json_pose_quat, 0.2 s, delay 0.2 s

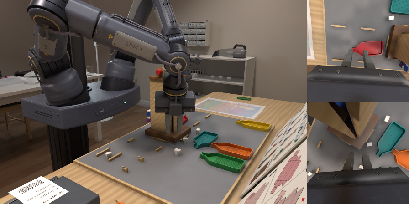R 512 -112 69, -15 21 -97, 82 57 0, 22. L 423 130 91, 21 0 -98, -3 -100 0, 29. Base. Camera 853 -721 354, -54 80 -28, 83 56 -1
{"right": {"position": [0.512, -0.112, 0.069], "rotation": [0.117, -0.462, -0.877, -0.061], "gripper": 0.022}, "left": {"position": [0.423, 0.130, 0.091], "rotation": [0.001, 0.994, -0.014, 0.104], "gripper": 0.029}, "base": [0.000, 0.000, 0.000]}

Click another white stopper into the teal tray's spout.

{"right": {"position": [0.544, -0.080, 0.066], "rotation": [0.118, -0.388, -0.913, -0.050]}}
